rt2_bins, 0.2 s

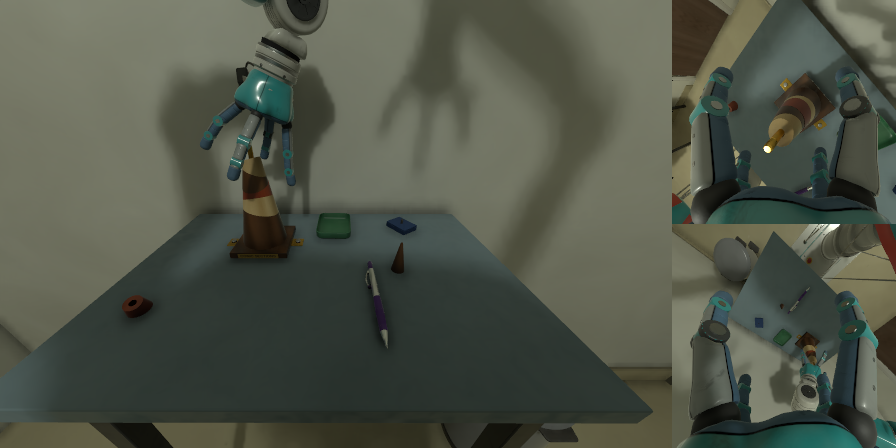R 408 -97 431, 0 0 -100, 0 100 0, 126, tips 0 -73 123, 72 0 123, 0 72 123, -72 0 123. L 517 195 156, -8 39 -92, 99 13 -3, 126, tips 0 73 123, 72 0 123, 0 -72 123, -69 0 126. Base. Camera 168 12 242, 87 11 -48, 13 -99 0

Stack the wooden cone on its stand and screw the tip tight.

0 128 128 128 128 128 128 0 128 128 128 128 128 128 128 128 128 128 128 128 128 128 140 128 128 128 35 128 118 128 118 128 128 128 139 128 137 128 128 128 128 128
